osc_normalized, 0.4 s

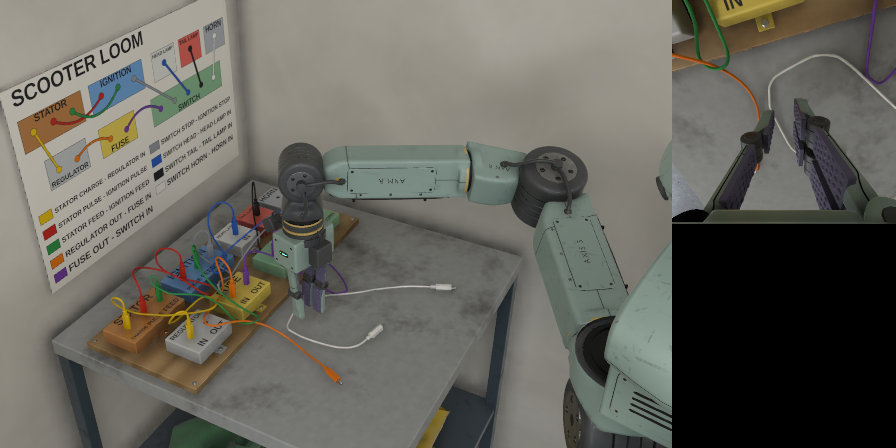R 749 -33 66, 0 0 -100, -8 -100 0, 20. Base. Camera 67 708 892, 53 -64 -56, -77 -64 -1

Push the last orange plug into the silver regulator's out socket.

[-0.366, 0.218, 0.033, 0.002, 0.029, -0.183, 0.71, 0.000, 0.000, 0.000]
